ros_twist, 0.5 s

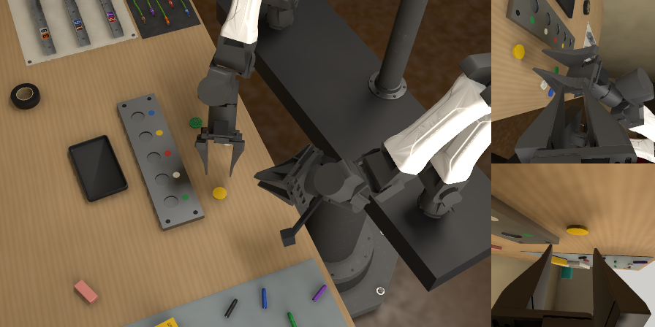R 400 6 43, 43 61 -66, -83 55 -3, 47. L 376 132 159, 35 -87 -34, 22 -27 94, 22. Camera 771 685 1231, -30 -47 -83, -86 50 3

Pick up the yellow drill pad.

right_twist: {linear: {x: 0.021, y: 0.044, z: -0.051}, angular: {x: 0.04, y: 0.00, z: -0.04}}
right_gripper: {position: 0.048}
left_twist: {linear: {x: 0.000, y: 0.000, z: 0.000}, angular: {x: 0.00, y: 0.00, z: 0.00}}
left_gripper: {position: 0.022}
